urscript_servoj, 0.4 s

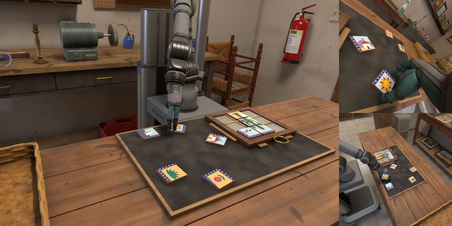R joints 13 -13 -23 134 -15 21 13, 354 -216 42, 0 0 -100, 78 -62 0, 61, tips 12 2 105, 18 76 105, 3 76 105. Torso joints 422. Base. Camera 928 -573 372, -79 46 -41, 49 87 5
servoj([0.2299, -0.2351, -0.4070, 2.3472, -0.2694, 0.3740, 0.2332])
rq_move(63)
set_thumb([0.012, 0.002, 0.105])
set_index([0.018, 0.076, 0.105])
set_middle([0.003, 0.076, 0.105])
set_torso([0.422])
set_base([0.000, 0.000, 0.0000])

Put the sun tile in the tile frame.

servoj([0.2426, -0.1956, -0.3967, 2.3731, -0.2885, 0.3177, 0.2558])
set_thumb([0.013, 0.002, 0.105])
set_base([0.000, 0.000, -0.0002])
